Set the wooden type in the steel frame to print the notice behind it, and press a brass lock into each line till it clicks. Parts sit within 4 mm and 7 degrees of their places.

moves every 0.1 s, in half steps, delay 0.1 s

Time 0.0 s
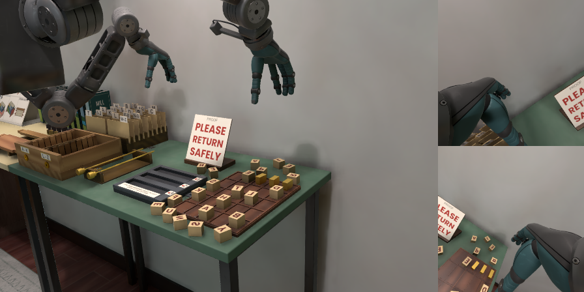C518 R528545479499600500562501578096t515488623i521606624m504606625r487607622e467436413 L450546570500600500437500422096t515512623i521394624m504394625r487393622e370561554

hold
R500496500 L500496500
R500486500e500486500 L500486500e500486500
R500474500e502472501 L500474500e498472499
R500462500e502460501 L500462500e498460499
R500454500e498456499 L500454500e502456501
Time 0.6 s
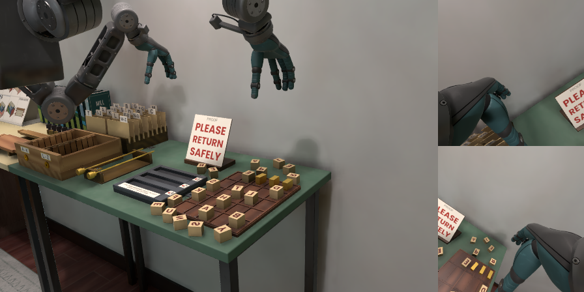C518 R528541479499600500562501578096t515488623i521606624m504606625r487607622e467433413 L450542570500600500437500422096t515512623i521394624m504394625r487393622e370558554

R500446500e492454498 L500446500e508452502
R500450500e494456498 L500450500e506454502
R500456500e498458499 L500456500e502458501
R500460500e500458500 L500458500e500458500
R500458500e500458500 L500458500e500458500
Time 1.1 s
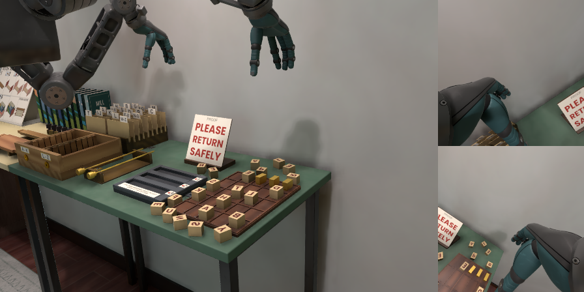C518 R528528479499600500562501578096t515488623i521606624m504606625r487607622e466422413 L450529570500600500437500422096t515512623i521394624m504394625r487393622e371546554

R500458500e500458500 L500458500e500458500
R500458500e500458500 L500460500e500458500
R500460500e502460501 L500460500e500458500
R500462500e502460501 L500462500e498460499
R500462500e502460501 L500460500e498460499
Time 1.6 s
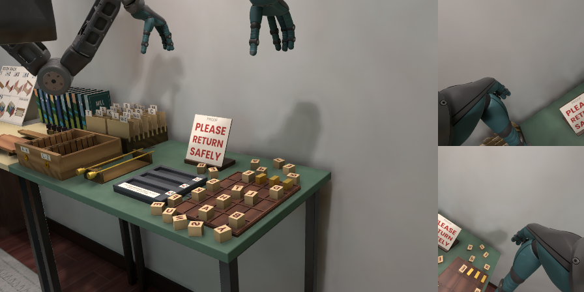C518 R528517479499600500562501578096t515488623i521606624m504606625r487607622e466410413 L450518570500600500437500422096t515512623i521394624m504394625r487393622e371535554

R500460500e502458501 L500460500e500458500
R500458500e500458500 L500458500e500458500
R500464500e504460501 L500464500e496460499
R500474500e508466502 L500474500e492466498
R500488500e508480502 L500488500
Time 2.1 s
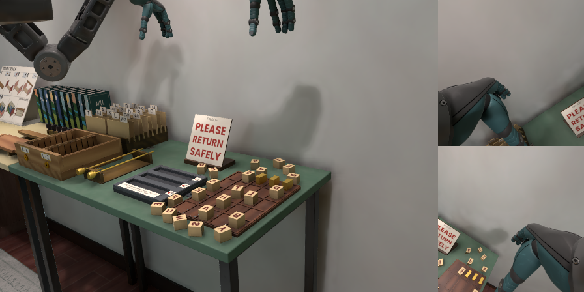C518 R528507479499600500562501578096t515488623i521606624m504606625r487607622e466400413 L451507570500600500437500422096t515512623i521394624m504394625r487393622e371524554

hold
hold
hold
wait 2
Ri499500500m500496500
Ri497500500m500476497r500484501
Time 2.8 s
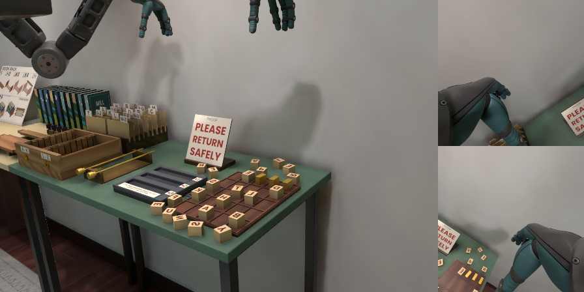C518 R528506479499600500562501578096t515488623i521606624m504606625r487607622e467397413 L450507570500600500437500422096t515512623i521394624m504394625r487393622e370522554

Ri496500500m501450480r500456492
Ri495500500m502446456r502438465
Rm502467457r503453448
Rm501488474r502480458
hold
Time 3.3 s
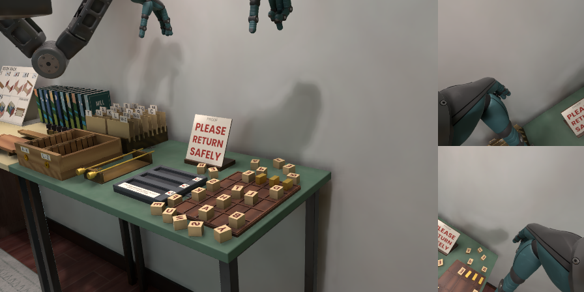C518 R528506479499600500562501578073t515488623i516605624m506546586r489542589e467397413 L450507570500600500437500422096t515512623i521394624m504394625r487393622e370522554

Rm500499495r500501492
hold
hold
hold
hold
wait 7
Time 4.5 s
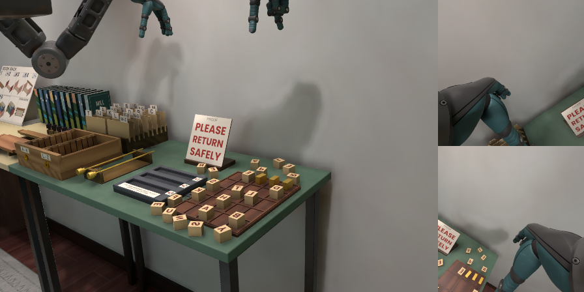C518 R528506479499600500562501578072t515488623i515605624m506544574r490541566e467397413 L450507570500600500437500422096t515512623i521394624m504394625r487393622e370522554

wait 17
R501508503t500502501i500496501 L497500503
R500522506503498503500t500512502i500483502 L492500506e491500520
R500542513505496506500t500512501i500483501 L486500512e484498537
R502560520506496508500t500513500i500487500 L478500518e479496541
R502580526509496511500i500489500 L472498523
R504596528510494514500i500487500 L467500525
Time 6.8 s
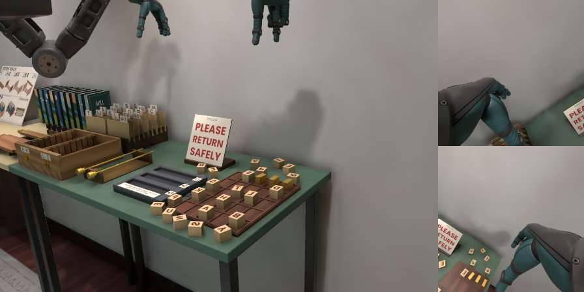C518 R528514482495600502560501580051t515500626i515587625m506544574r490541566e474403412 L448507572500600500437500422096t515512623i521394624m504394625r487393622e367522560

R503608530510492514500t500504498i500489500 L464502527e476514497
R504610533510492514500t500511500i500495500 L464500528e477514493
R502610534510492514500t500513500i500498500 L464500528e478512495
R502608534510492514500t500507500 L464500528e477510501
R504608535510494516500t500506500i501490499m500500499r500500499 L464498528e475508505
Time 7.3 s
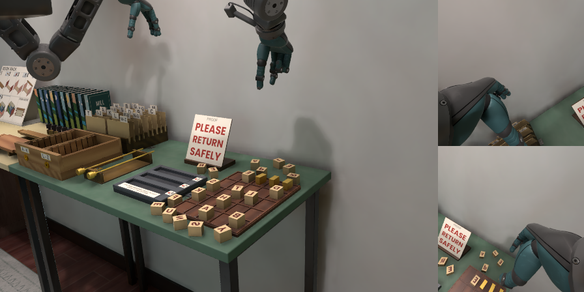C518 R529542490482598511555501583031t515513624i515575625m506544574r490541566e491433409 L438507579500600500437500422096t515512623i521394624m504394625r487393622e360525561

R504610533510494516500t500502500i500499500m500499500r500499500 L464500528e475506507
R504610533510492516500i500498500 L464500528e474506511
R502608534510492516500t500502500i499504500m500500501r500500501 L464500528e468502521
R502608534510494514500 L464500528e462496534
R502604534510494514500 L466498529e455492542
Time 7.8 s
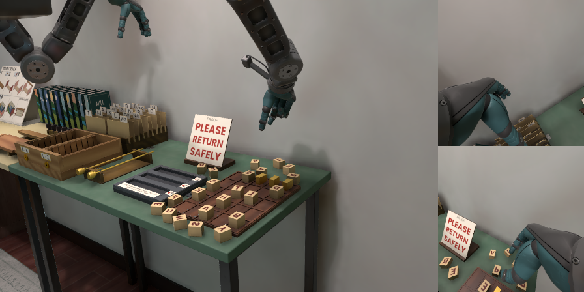C518 R529571499466592518549501587024t515518624i515572625m506543574r490540566e494471412 L429507587500600500437500422096t515512623i521394624m504394625r487393622e353526563

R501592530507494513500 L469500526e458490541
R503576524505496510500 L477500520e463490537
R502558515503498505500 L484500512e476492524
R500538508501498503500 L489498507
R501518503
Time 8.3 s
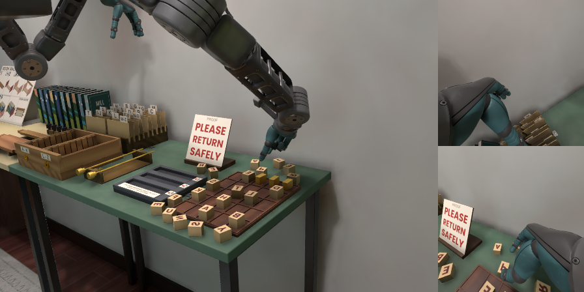C518 R529593506456587522545500589024t515519624i515574625m506543575r490540566e490497425 L422507593500600500437500422096t515512623i521394624m504394625r487393622e343524573

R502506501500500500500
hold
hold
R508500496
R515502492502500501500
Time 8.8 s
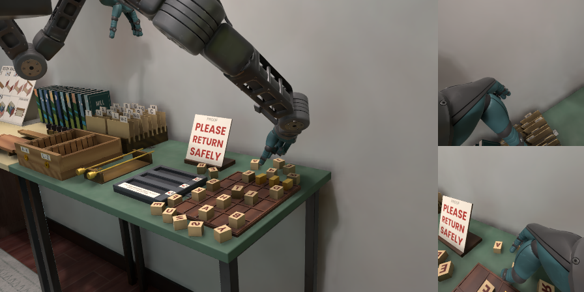C518 R529595506455587522545500590024t515519624i515574625m506543575r490540566e490499428 L421507593500600500437500422096t515512623i521394624m504394625r487393622e343524573

R525504487
R530508484502500501500
R528510486
R519510491503500499500
R508506494
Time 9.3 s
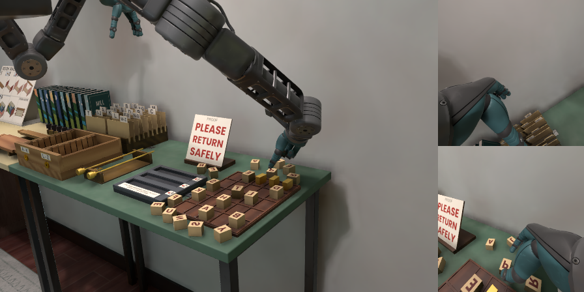C518 R536597503455586524545499590024t515519624i515574625m506543575r490540566e489502432 L421507593500600500437500422096t515512623i521394624m504394625r487393622e343524573

hold
hold
R502500501
hold
hold
R494512505498498499500
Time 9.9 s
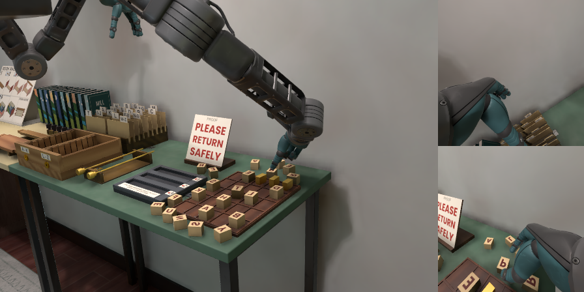C518 R536598502456586524545498590024t515519624i515574625m506543575r490540566e489503433 L421507593500600500437500422096t515512623i521394624m504394625r487393622e343524573

R489524507
R487526508
R488522505t500505500i500496500
R493514502
R495510503t500505500i500496500
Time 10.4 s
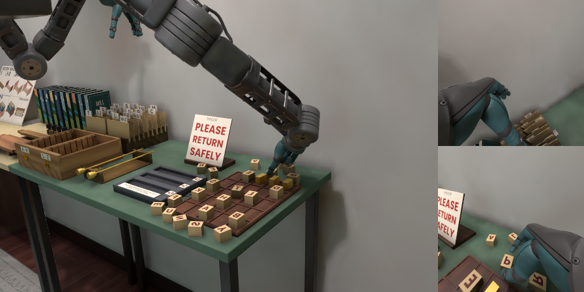C518 R534602504455587523544499590023t515520624i515573625m506543575r490540566e488505437 L421507593500600500437500422096t515512623i521394624m504394625r487393622e343524573

Rt500504500i500496500
Rt500504500i500496500
Rt500504500i500496500
Rt499500500i500499500
R500498500t500504499i501495499m500500499r500500499
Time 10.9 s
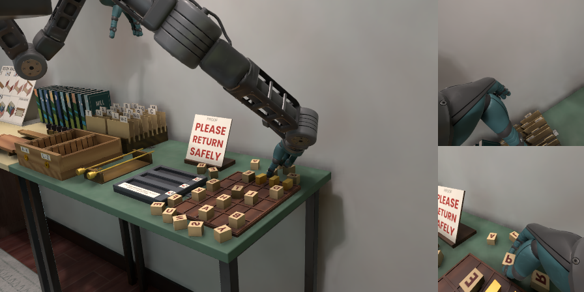C518 R533604504456587523544499590014t515527625i515568626m506543575r490540566e488506437 L421507593500600500437500422096t515512623i521394624m504394625r487393622e343524573

R500492500t500509498i501491498m500500497r500500497
R500482500t501511497i501489497
R500466500m500500497r500500497
R499452497500496500500t501511497i501489497m500500497r500500497
R492454498500488500500m500500497
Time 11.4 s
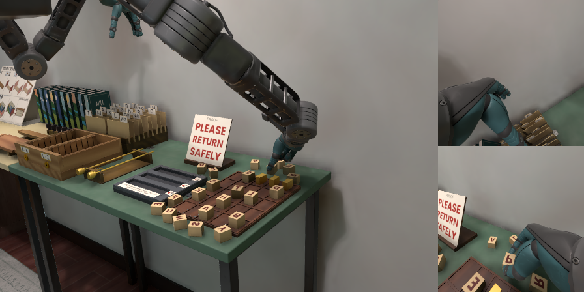C518 R533598504456587523544499590013t515527624i515567625m506544571r490540563e489504433 L421507593500600500437500422096t515512623i521394624m504394625r487393622e343524573

R484466499500476500500m500500497r500500497
R474480502499462502500
R467490504499450502500m500500497r500501497 L499500502
R459498504500438500500
R453500504500430500500m500500497r500501498
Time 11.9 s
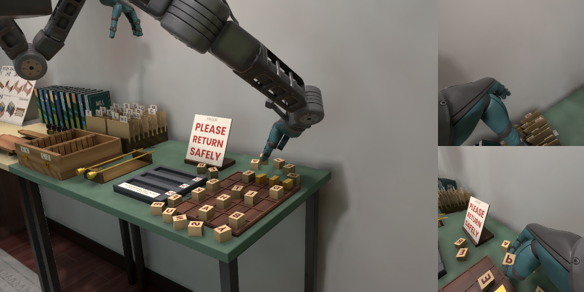C518 R527592503450587507513499599013t515528624i515567625m506544566r490541559e492499434 L421507593500600500437500422096t515512623i521394624m504394625r487393622e343524573

R451498503499428502500
R451498503497428501500m500501498r500501498 L500500500
R449500503498426499500
R447500502498426499500
R447498502500428500500
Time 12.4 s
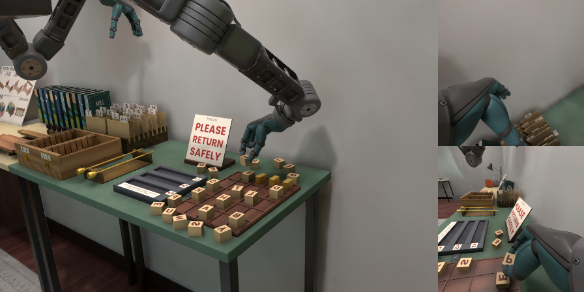C518 R514592503456587475449499586013t515528624i515567625m506545563r490542556e494501450 L421507593500600500437500422096t515512623i521394624m504394625r487393622e343524573

R448498500500428500500
R448500500498428499500
R445500502498428499500
R446500500498428499500
R444500497498428499500e493508517
